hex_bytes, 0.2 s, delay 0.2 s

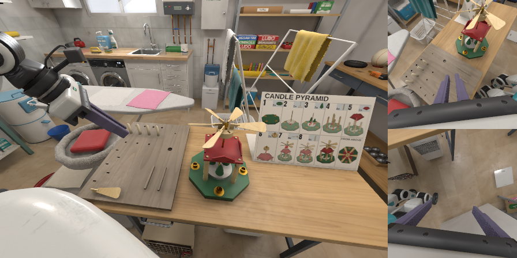R 471 378 -194, 0 100 0, 86 0 -51, 128. L -215 270 326, 41 87 28, 57 0 -82, 17. Base. Head 31 39. Camera 511, 0 63 78, 100 0 0

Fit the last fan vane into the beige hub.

80080080080080080000054E84C8D46BA7F2A55DDD800800800800800
